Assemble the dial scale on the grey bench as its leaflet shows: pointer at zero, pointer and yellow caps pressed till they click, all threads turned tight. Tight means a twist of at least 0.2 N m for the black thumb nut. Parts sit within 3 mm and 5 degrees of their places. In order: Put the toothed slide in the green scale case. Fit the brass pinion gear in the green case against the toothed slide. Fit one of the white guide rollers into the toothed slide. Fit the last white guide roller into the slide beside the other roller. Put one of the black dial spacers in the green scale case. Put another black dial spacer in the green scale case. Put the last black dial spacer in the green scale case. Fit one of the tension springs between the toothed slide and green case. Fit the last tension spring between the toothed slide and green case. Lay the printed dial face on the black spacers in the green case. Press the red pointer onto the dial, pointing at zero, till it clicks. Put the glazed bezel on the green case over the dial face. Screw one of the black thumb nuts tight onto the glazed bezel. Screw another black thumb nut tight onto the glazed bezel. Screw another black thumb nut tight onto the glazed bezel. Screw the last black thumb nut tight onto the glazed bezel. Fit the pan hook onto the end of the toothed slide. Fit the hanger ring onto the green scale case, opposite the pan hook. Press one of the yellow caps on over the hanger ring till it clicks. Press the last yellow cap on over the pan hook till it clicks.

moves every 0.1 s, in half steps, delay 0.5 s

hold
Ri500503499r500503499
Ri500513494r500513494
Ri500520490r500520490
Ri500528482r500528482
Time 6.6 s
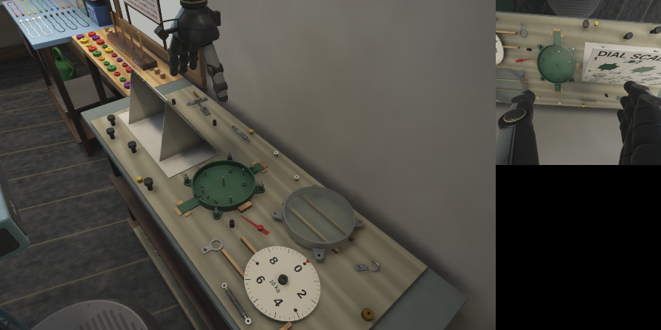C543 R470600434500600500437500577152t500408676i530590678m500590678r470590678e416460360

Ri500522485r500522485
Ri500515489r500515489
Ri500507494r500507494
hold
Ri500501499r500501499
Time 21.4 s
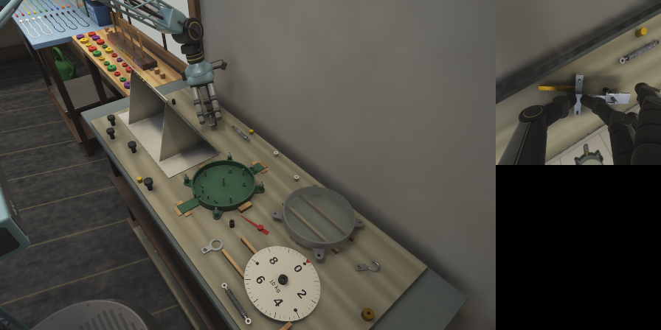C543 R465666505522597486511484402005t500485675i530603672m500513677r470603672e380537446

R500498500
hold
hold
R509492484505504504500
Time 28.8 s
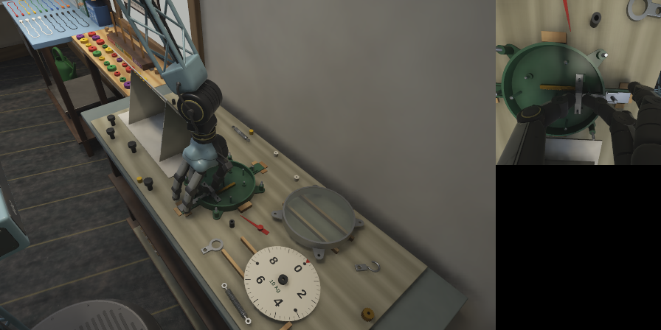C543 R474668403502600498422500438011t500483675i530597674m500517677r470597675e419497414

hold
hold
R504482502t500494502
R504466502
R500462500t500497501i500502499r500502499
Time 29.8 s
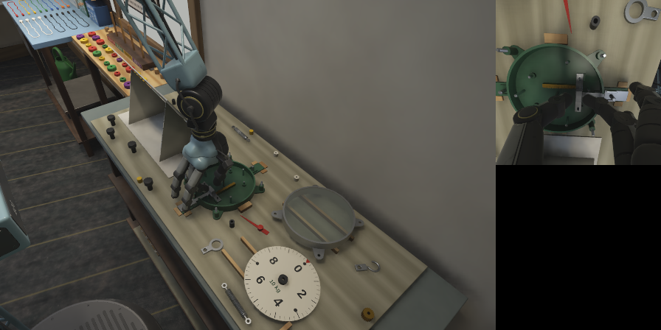C543 R474663403502600499422500438018t500476676i530598674m500518677r470598674e415493413

Rt500499500i500506496m500501500r500506496
Rt500490504m500510503
Rt500467507m500533506
Rt500443504m500556504
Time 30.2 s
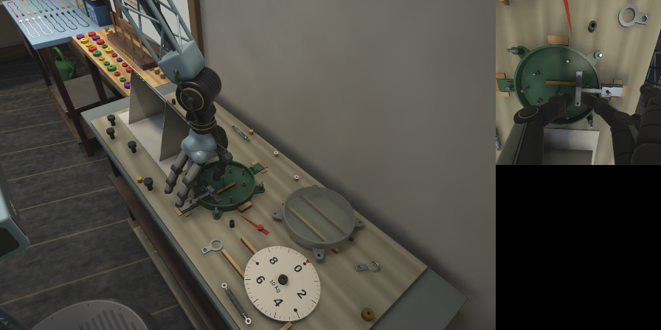C543 R474660403501600498422500438017t500478676i530617663m500518678r470617663e414492413

Rt500442498i500502498m500559497r500502498
Rt500446494m500542493r500502498
Rt500451492
Rt500447487m500508497
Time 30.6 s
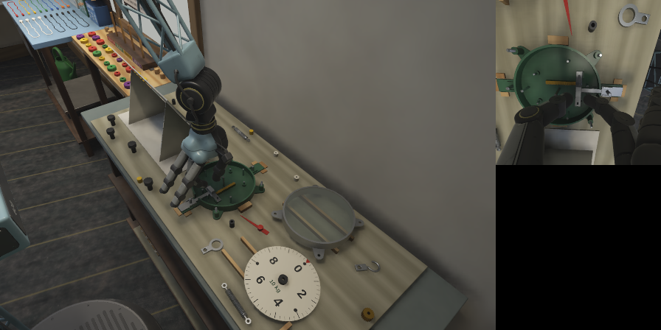C543 R474660403501600498422500438026t500474678i530624658m500524680r470624658e414492413

Rt500442483r500503497
Rt500437478
R520508515t500435475
R527508513500498500500t500456486i500502498m500498500r500502498
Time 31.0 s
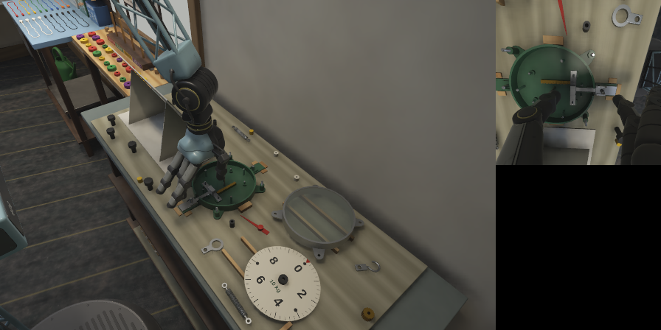C543 R472659401501600498422500438110t500452685i530623659m500586680r470623659e413491412

R545506501500496500500t500474491m500494500
R563504485500496500500t500481493m500491500
R572504463500496500500t500482495m500490500
R565506449498496504500t500493497m500490500
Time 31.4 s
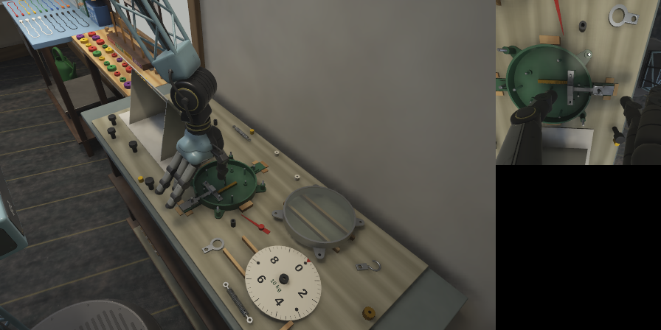C543 R471659401501600498422499438121t500445684i530623659m500590678r470623659e413491412

R558498444497494503500t500506499m500490500
R556496443497494503500t500510499m500489499
R558498444498494504500m500489500
R560496445498494504500t500504500m500489500
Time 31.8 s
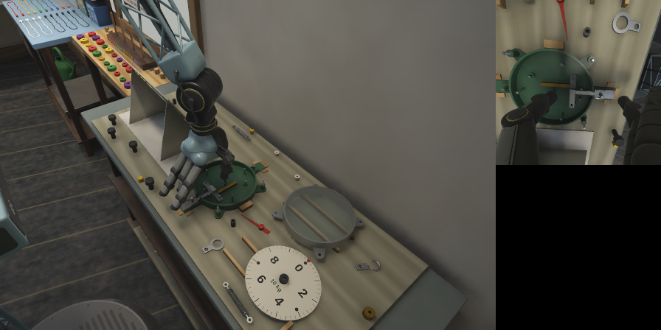C543 R479659399500600498424499435126t500433678i530622659m500582678r470622660e419493410

R558496444498494504500t500502500m500489500
R557498446497494501500t500503500m500489500
R557498446497494501500t500506500m500489500
R557498446497494501500t500508500m500489500
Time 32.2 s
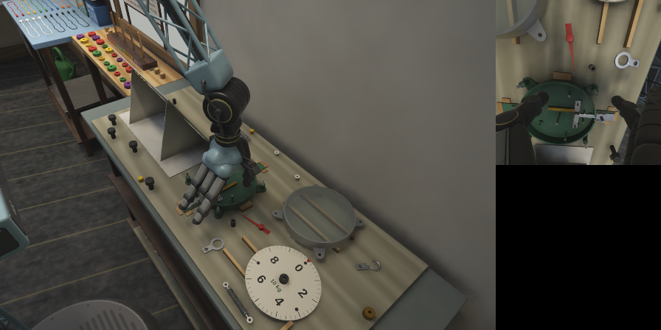C543 R491659387498600496427496432109t500436676i530622659m500569678r470622660e430496406

R558498444499492502500t500508500m500488494
R557498446499492502500t500508500m500488489
R558498444500494500500t500507499m500489485
R555500445500494500500t500508494m500490487
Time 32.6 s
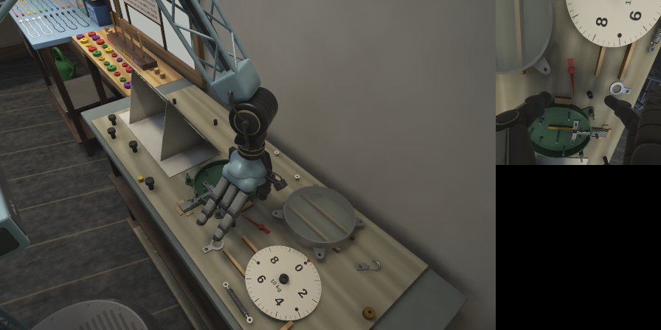C543 R503659376496600495430493429094t500439676i530622659m500556678r470622660e439500401

R555500445500494500500t500510489m500490492
R557500446498494499500t500511485m500490497e537524472
R557500446499494497500t500511486m500497499e537524472
R557500446501492498500t500510491m500497500e539524469
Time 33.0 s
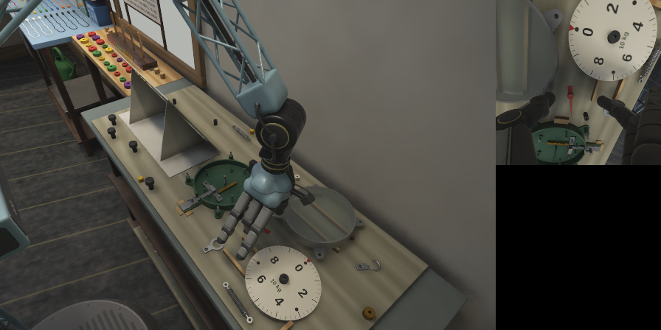C543 R515658364494600494434491425069t500447676i530622659m500540670r470622660e449504395

R558498444501492498500t500507496m500498500e539520462
R556502443500494500500t500505500m500497500
R555504445500494500500t500505501
R557506446501494498500t500495503i500502498m500496498
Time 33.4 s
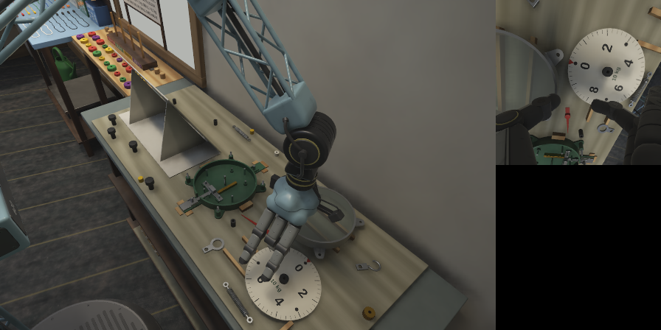C543 R527658353494600493438491422045t500460664i530622659m500529660r470622660e457508389

R555512445501494498500t500503501i500503497m500499500r500504496
R555518447501494498500
R555522447498494499500t500504499i500504496m500501501
R555522447498494499500r500503497
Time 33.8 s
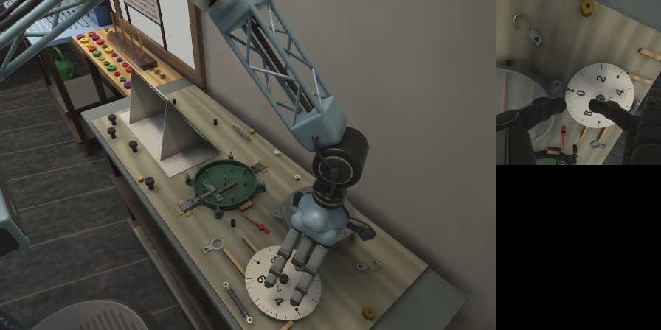C543 R539659341494600493442491419034t500469657i530622659m500526660r470622660e466514381

R554522449501494498500m500501500
R550520452501494498500i500503497
R540516460501494498500
R529514473r500503497
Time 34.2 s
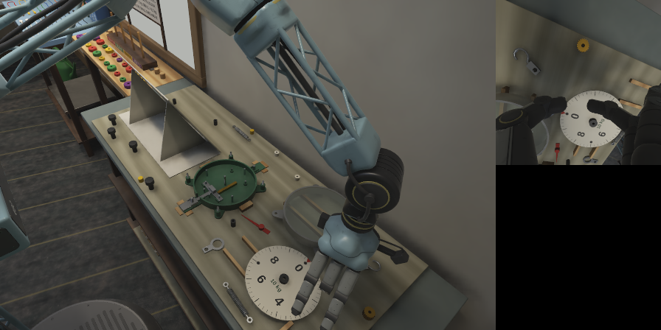C543 R551662330495600493446491416030t500471659i530622660m500525660r470622660e474521372

R518512482
R512512488501498498500i500503497
R505508493r500503497
R501502498
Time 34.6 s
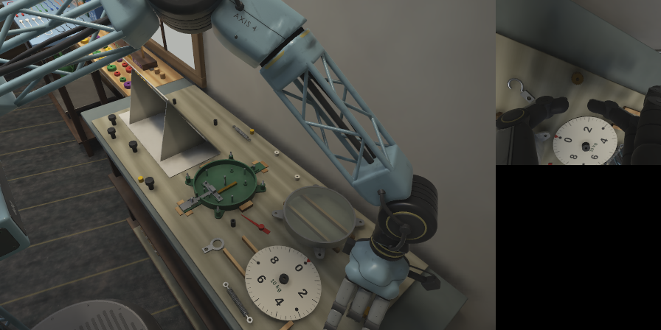C543 R561665320495600492449491414030t500472658i530622660m500525660r470621660e480528365

Ri500503497r500503497
Rr500503497
Rr500503497
Ri500503497r500503497
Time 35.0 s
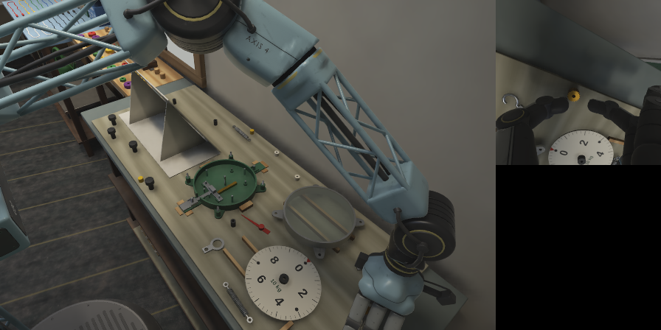C543 R566669316496600493451492413030t500472658i530621661m500526660r470620661e483533360

hold
Ri500503497
R502502501i500503497
R504508506r500506495
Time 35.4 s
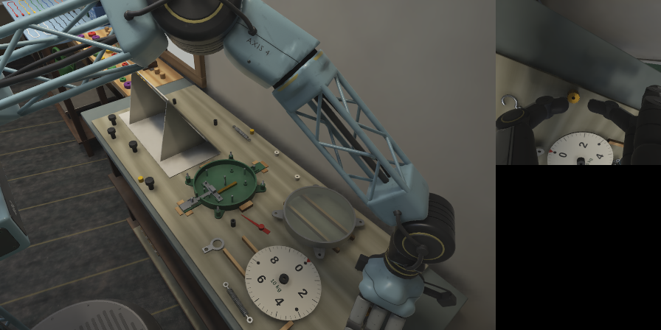C543 R566669316496600493451492413030t500472658i530618663m500526660r470616664e483533360

R504516510
R503518508
R501514503i500506495r500505496
R500508500r500505496
Rr500505496
Ri500508493r500504496
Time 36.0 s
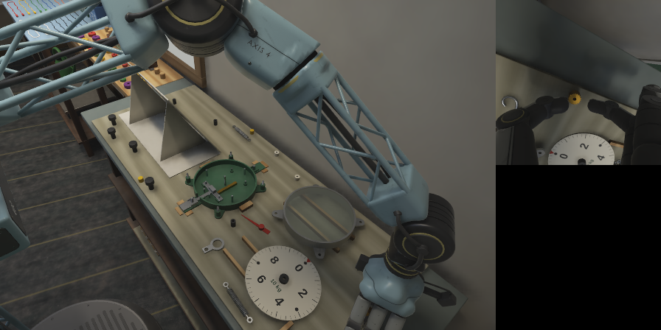C543 R566670317496600493451492413030t500472658i530616665m500526660r470617663e483534361

Rt500504500m500496500
Rt500505500m500495500
Ri500503497m500495500
Rt500504500m500495500
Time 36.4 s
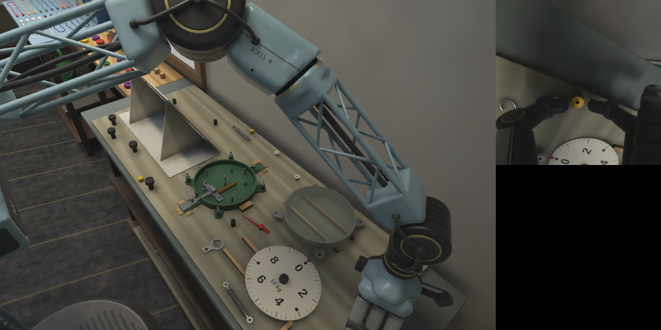C543 R567672317496600493451492413030t500472658i530618663m500526660r470622659e484536361

Rt500503500m500495500
Rt500503500m500495500
Rt500503500m500495500
Rt500499499m500499499
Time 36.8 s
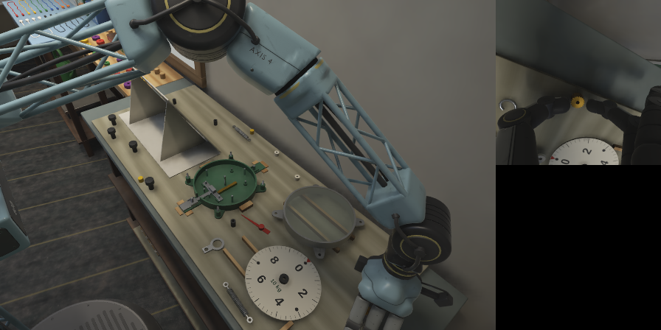C543 R567672317496600493451492413023t500475658i530623659m500522660r470621660e484536361

Rt500502498i500502498m500494497r500502498
Rt500506496i500498501m500489494r500498501
Rt500508496i500494505m500487493r500495504
Ri500493505r500494505
Rt500509496i500495504m500486493r500495504
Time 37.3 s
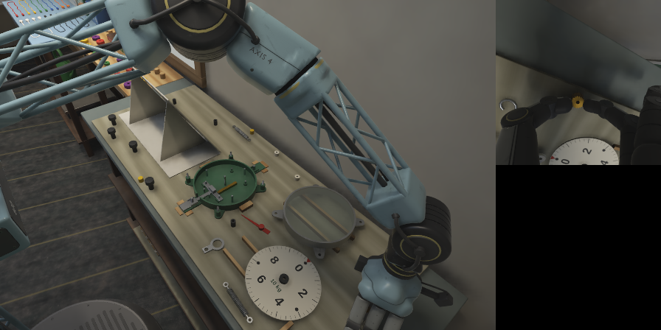C543 R567672317496600493451492413016t500478659i530621660m500517661r470621661e484536361

Ri500495503r500496502
Ri500494504r500496502
hold
Ri500494503r500502499
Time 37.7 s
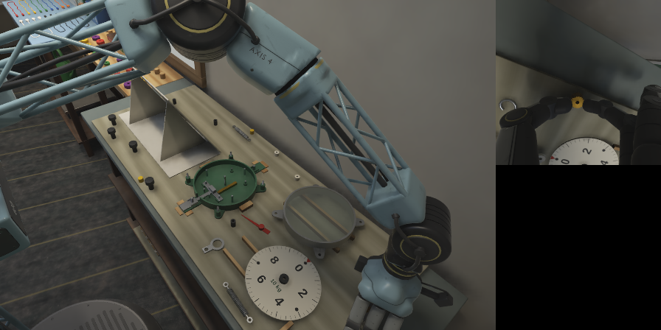C543 R567672317496600493451492413016t500478658i530616665m500517660r470615665e484536361

R493492506
R486478514500498500500
R468468536500494500500i500495503
R445464564499490502500i500494503r500501499
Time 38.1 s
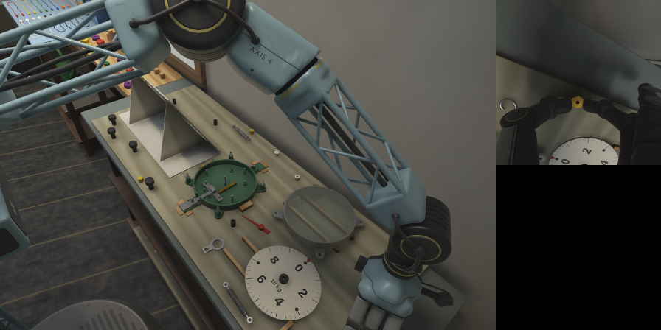C543 R567672317496600493451492413015t500478658i530608670m500517660r470605672e484536361

R425466586497488501500e446436573
R417466596498486499500e436430575
R414468598500486500500i500497501e432432569
R414468598499484502500
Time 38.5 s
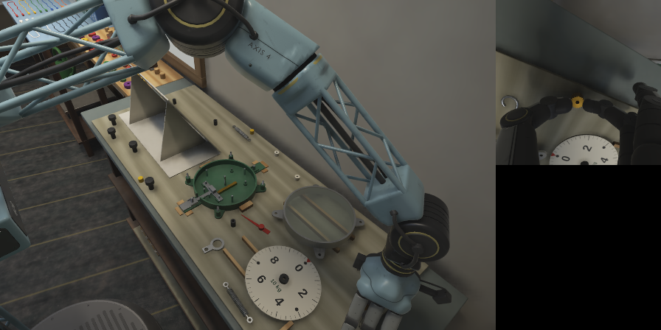C543 R565670319496600493452492413015t500478658i530603673m500517660r470607671e481531363

R411474600499484502500
R410478601499486502500
R411484600499486502500
R413492600499484502500
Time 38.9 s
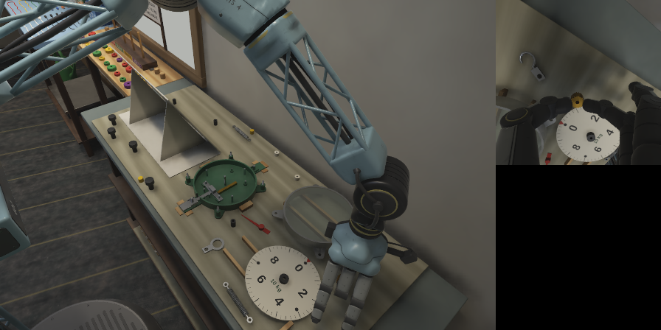C543 R549663337498600492460492409015t500478658i530597676m500517660r470603673e469516378

R410498601501484503500
R410500601501484503500
R410498601499486502500
R410500601499486502500
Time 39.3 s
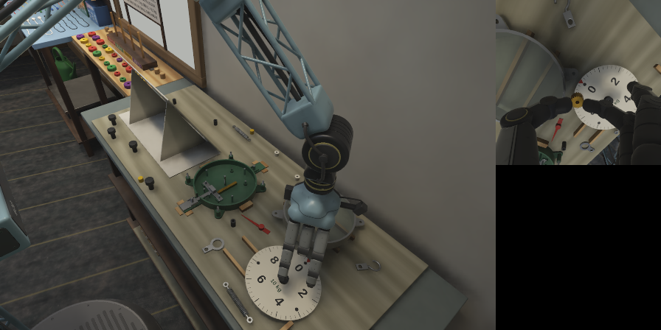C543 R530658358499600492470492405015t500478658i530595676m500517660r470603673e453504389

R410500601499484502500
R411500600499484502500
R422498589500486500500
R435500573502490501500
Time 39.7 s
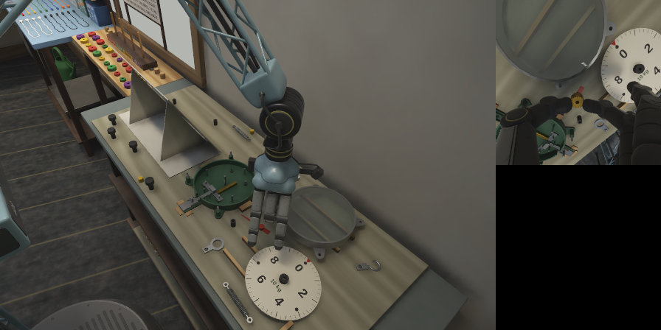C543 R514657376499600492480492402015t500478658i530595676m500517660r470603673e443499397

R455502551502492501500
R471504533
R481510520499496502500
R489516511
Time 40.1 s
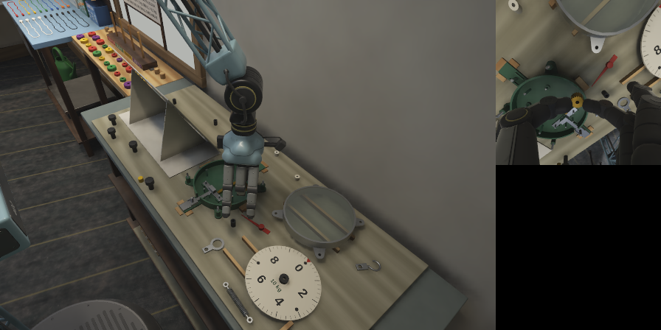C543 R493657400500600491493491401015t500478658i530595676m500517660r470603673e424494408

R496516505
hold
hold
hold
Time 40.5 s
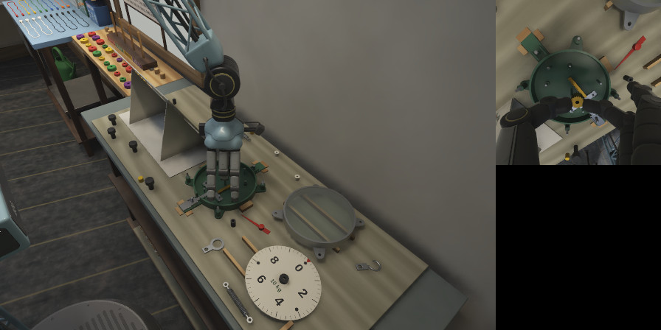C543 R485657409500600491497491400015t500478658i530595676m500517660r470603674e418494411

hold
hold
hold
R504502500502500501500
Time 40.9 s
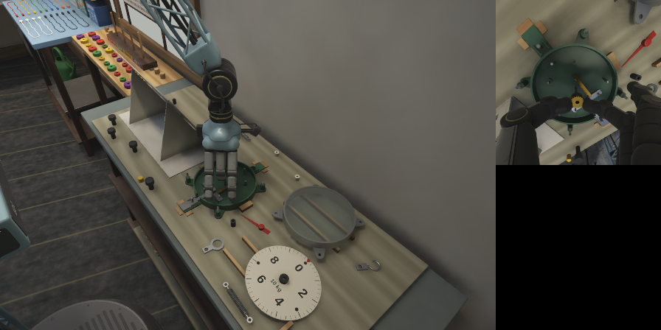C543 R483660411500600491498491400015t500478658i530595676m500517660r470603674e419495412

R509504499504500502500
R507506499
hold
R497502501
R497502501
R498504499
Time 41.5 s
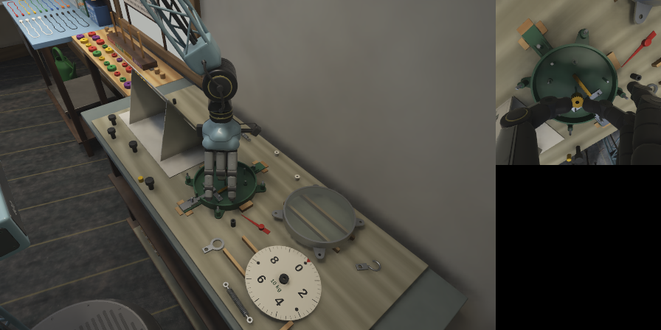C543 R484660411499600492498492400015t500478658i530595676m500517660r470603674e420496411

R498504499
R498506499
R501506498
R503506499
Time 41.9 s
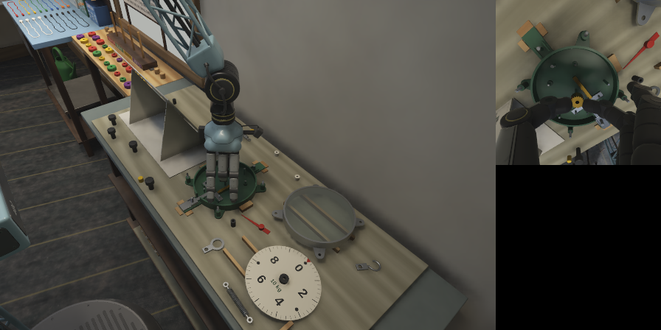C543 R484661411499600493498493400015t500478658i530595676m500517660r470603674e421496411

hold
R500500500
hold
hold
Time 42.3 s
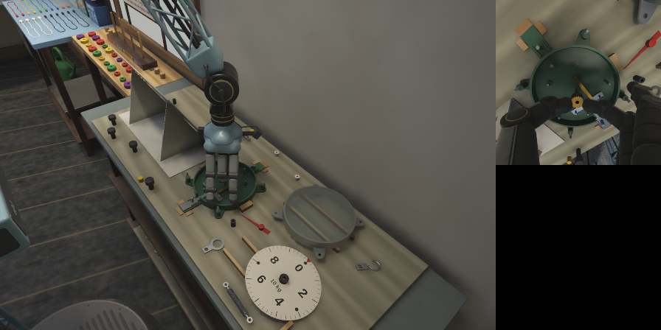C543 R484662410499600493498493400015t500478658i530595676m500517660r470603674e422497412

R500510500496500500500
R499520502491500501500
R499528502
R500524500496500498500
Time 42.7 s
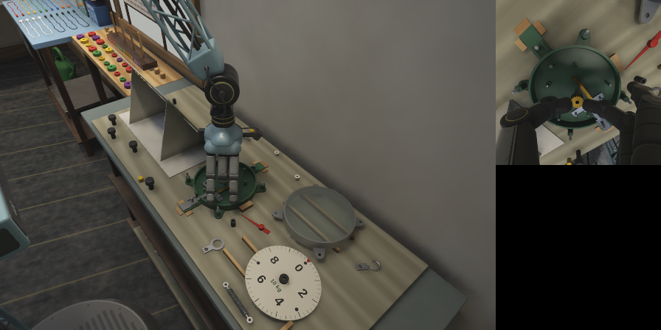C543 R484663411499600493498493400015t500478658i530595676m500517660r470603674e422497412

R501514498m500485491
R500506500
hold
hold
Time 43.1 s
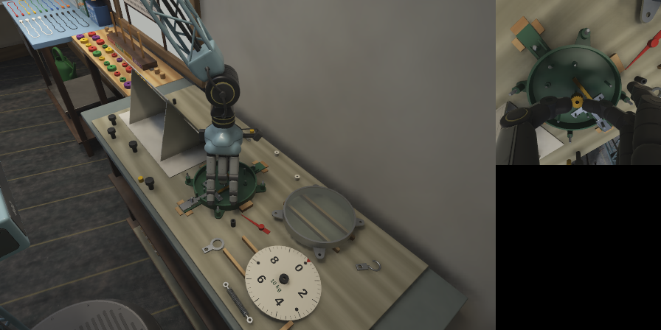C543 R484666411499599489499489401015t500478658i530595676m500517661r470603674e421501416

hold
Rt500504498m500492496r500503498
Rt500499500m500499500r500501500
Rm500501500
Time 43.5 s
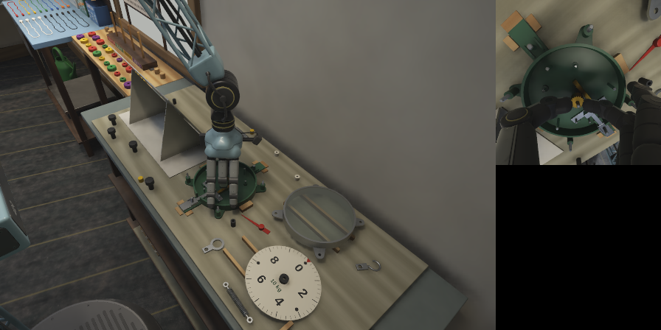C543 R484668411499599488498488401015t500478658i530595676m500517661r470603674e421503417

Rt500499500
Rt500498500i500504498m500503500r500503498
Rt500497500i500516492m500505500r500512492
Rt500498500i500517491r500516489
Rt500499500i500516490r500515489
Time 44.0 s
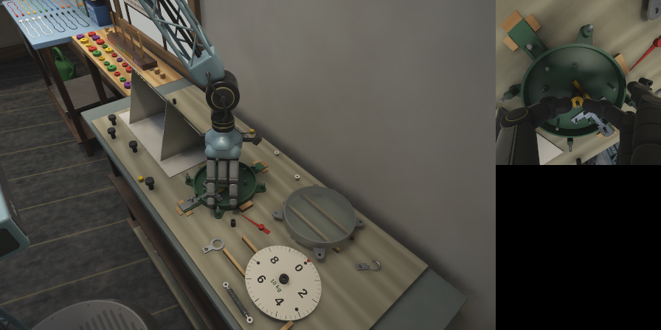C543 R484668411499599488498488401015t500478658i530595676m500517661r470603674e421503417

Ri500513491r500511491
Ri500512490r500505496
Rt500501500i500510492r500505496
hold
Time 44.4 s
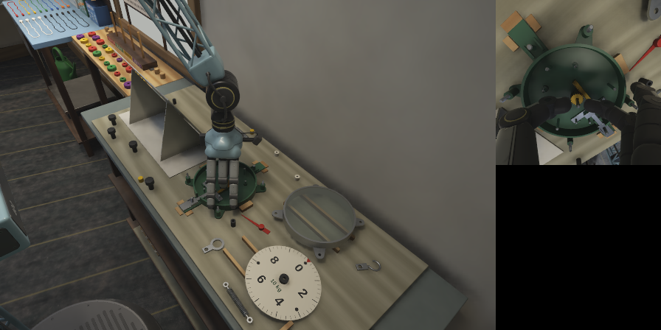C543 R484668411499599488498488401022t500476658i530607670m500521661r470613667e421503417

hold
R500480500r500502498
R502462501500496500500t500499500
R505460504501480503500
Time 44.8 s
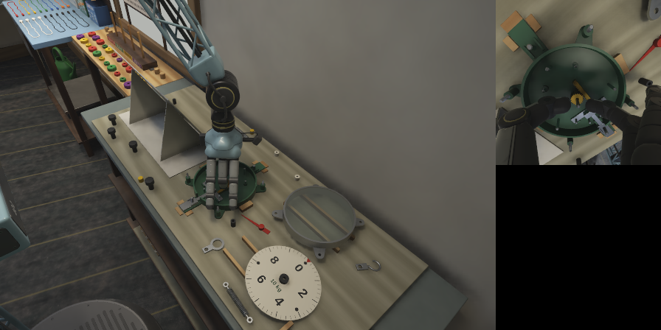C543 R484668411499599488498488401023t500476658i530622660m500522661r470622659e421503417

R510472508500460504500r500503497
R517486516500440504500
R520496519498424504500
R520500519498416506500
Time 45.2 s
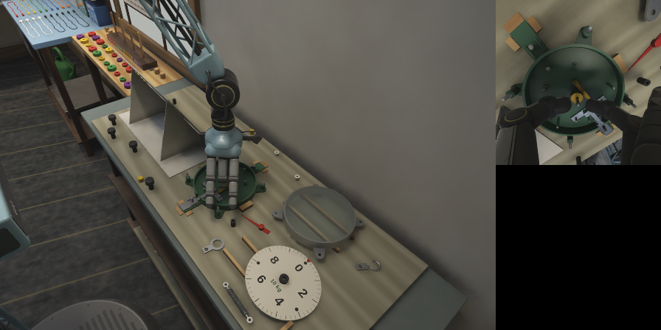C543 R484664411499599488499488401022t500476658i530625657m500522661r470622659e420500416

R522502520498414506500
R521500522498414506500
R521502522497416503500
R521502522497416503500
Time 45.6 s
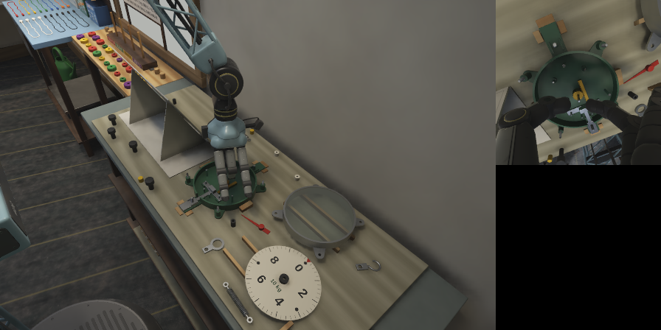C543 R487661414501599488539489409023t500475658i530625657m500522661r470622659e422497412

R520502519497414503500
R523500518495414502500
R522500520496416500500
R519502521494416500500
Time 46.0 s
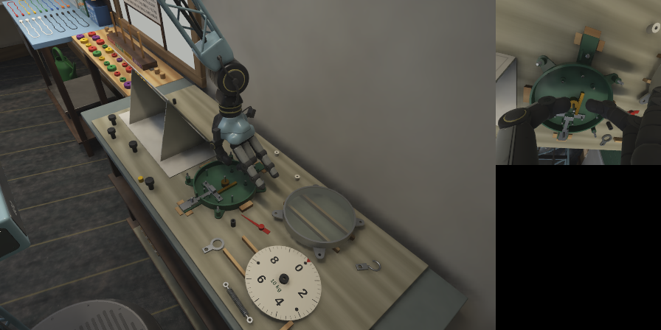C543 R492661418505599488586489450023t500475658i530625657m500522661r470622659e427496407

R520502519494416498500
R520502519494416498500
R520502519496416498500
R523502518496414498500
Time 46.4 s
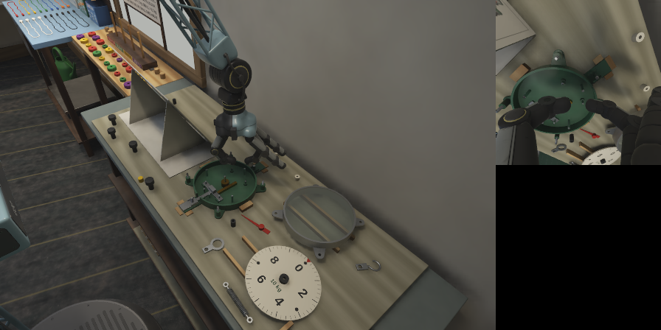C543 R496662422511599489599490511023t500475658i530625657m500522661r470622659e433496403

R523502518499414497500
R524506521501414498500
R526512521500416500500
R535514525500418500500
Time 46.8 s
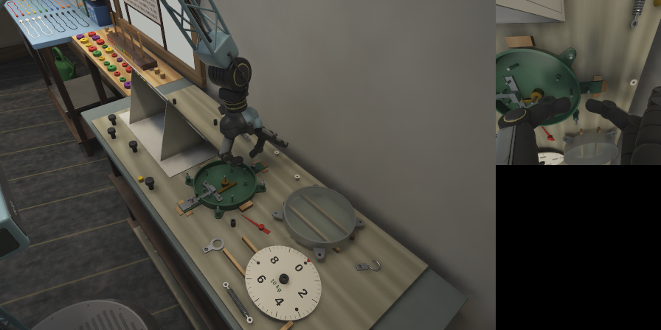C543 R501662427517598494574491567023t500475658i530625657m500522661r470622659e438496398

R543512531502420501500
R550512536502422501500
R555512540502424501500
R552512541502426501500
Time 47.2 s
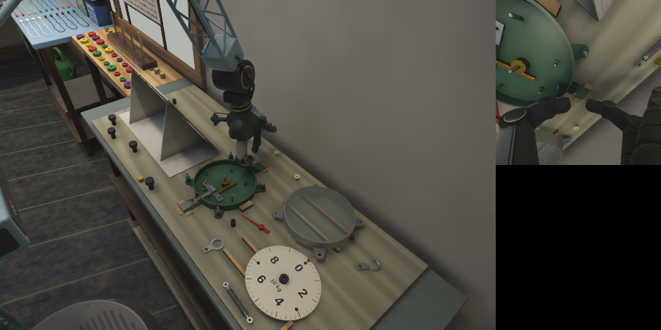C543 R506663431519598504519492598023t500475658i530625657m500522661r470622659e448497388

R549510538504432502500
R540508529502446501500
R530508521503464499500
R517508516503476499500
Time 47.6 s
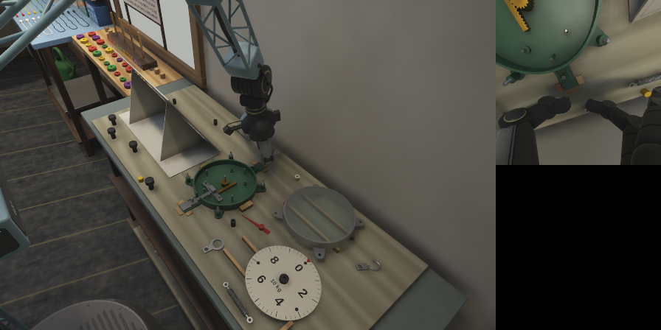C543 R515666439513598513462493592023t500475658i530625657m500522661r470622659e466507372

R510510508502484501500
R507508505
R502504501500498500500
R499500502
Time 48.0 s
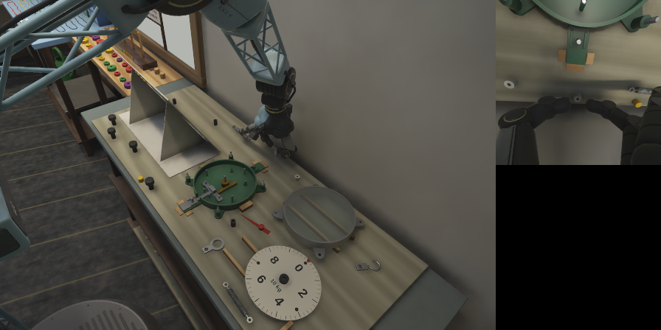C543 R524668446506598518429492569023t500475658i530625657m500522661r470622659e477520361

hold
hold
hold
R498500499
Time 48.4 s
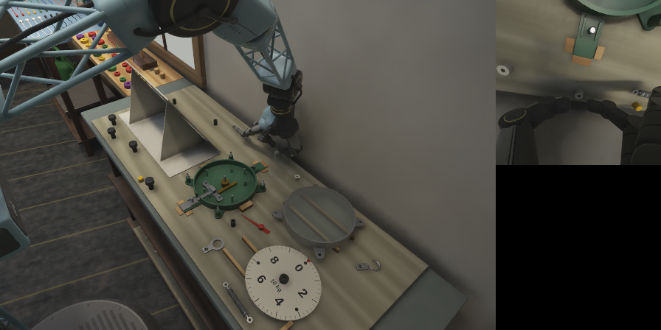C543 R525670447504598519424491564023t500475658i530625657m500522661r470622659e480524360

R496508500
R494516500
R494518500
R497514497
R499508497
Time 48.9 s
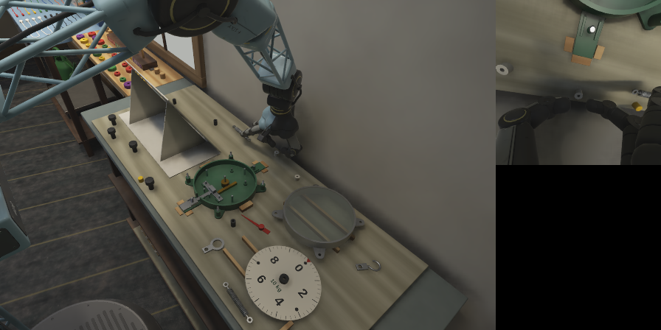C543 R525670447505598519424492564023t500475658i530625657m500522661r470622659e480524360

R500504500
hold
Rt500504499m500496499r500503497
Rt500506499m500494499
